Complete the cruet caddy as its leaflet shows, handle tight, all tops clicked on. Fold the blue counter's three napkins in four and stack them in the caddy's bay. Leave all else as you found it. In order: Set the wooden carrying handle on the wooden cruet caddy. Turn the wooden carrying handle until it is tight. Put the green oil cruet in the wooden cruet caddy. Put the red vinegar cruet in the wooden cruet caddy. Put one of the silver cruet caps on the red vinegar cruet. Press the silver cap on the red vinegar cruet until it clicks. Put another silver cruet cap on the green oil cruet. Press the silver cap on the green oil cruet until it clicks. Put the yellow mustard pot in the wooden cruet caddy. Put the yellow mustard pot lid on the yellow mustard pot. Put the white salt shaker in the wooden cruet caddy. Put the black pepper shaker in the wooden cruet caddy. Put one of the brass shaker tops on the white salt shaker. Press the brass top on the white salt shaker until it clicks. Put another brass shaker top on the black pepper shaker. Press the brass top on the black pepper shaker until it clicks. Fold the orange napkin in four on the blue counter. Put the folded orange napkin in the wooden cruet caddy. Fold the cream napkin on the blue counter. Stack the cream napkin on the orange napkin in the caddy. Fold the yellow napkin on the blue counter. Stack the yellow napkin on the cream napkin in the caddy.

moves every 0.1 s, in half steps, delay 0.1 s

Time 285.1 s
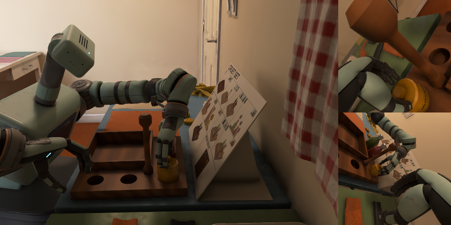C521 R451576363540591508563466570040t513513604i518566605m504565605e356577338 L494597413499600500528500596040t512489604i518436605m503436605e484577501

hold
Lt500495500
Lt500495500
Lt501495500
Lt501494500
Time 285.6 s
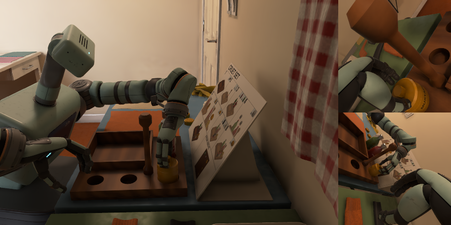C521 R451576363540591508563466570040t513513604i518566605m504565605e356577338 L494597413499600500528500596038t512487605i518436605m503436605e484577501

hold
Lt501494500
Lt501493500
L499494501t501500500i500494500m501494500
L499482501t501507500i500488500m501488500
L499466501t501511500
L501450504t500510500m500493500
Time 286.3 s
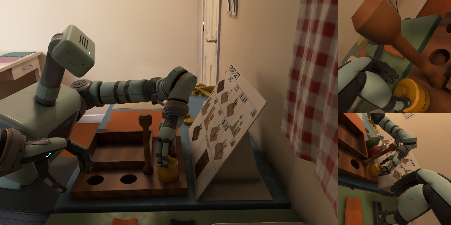C521 R451576363540591508563466570040t513513604i518566605m504565605e356577338 L494595413498600500528500596048t513489605i518429605m504429605e484574500

L504434513
L506424525499498499500
L508424541500494497500
L511430555500488497500
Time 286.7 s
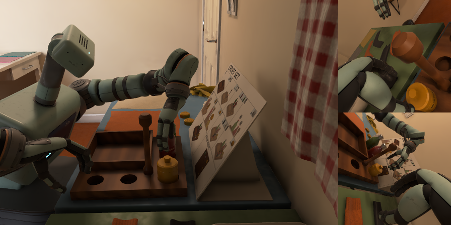C521 R451576363540591508563466570040t513513604i518566605m504565605e356577338 L495580416499600500527500596060t513497605i518425605m504425605e482566502

L512444568500484497500e499464558
L509462579500478497500e502478575
L510478588500474497500e502490583
L510488590501472496500
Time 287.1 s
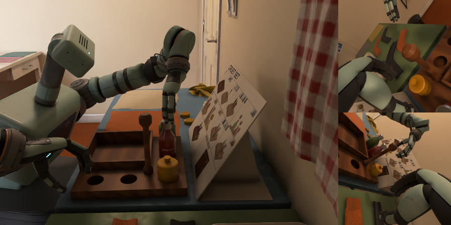C521 R451576363540591508563466570040t513513604i518566605m504565605e356577338 L498570432502600499513500599060t513497605i518425605m504424605e482560519

L510494590501470496500
L508496589501470496500
L510498590501472496500
L510500590501472496500
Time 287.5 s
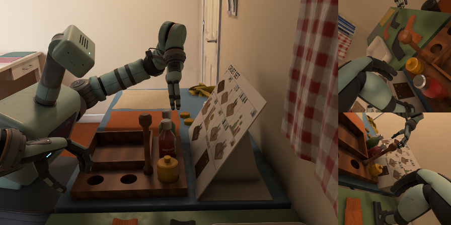C521 R451576363540591508563466570040t513513604i518566605m504565605e356578338 L500569452506600501490500600060t513497605i518425605m504424605e479559539

L510500590501472496500
L511502589503470497500
L511504589503470497500
L512506590503472497500
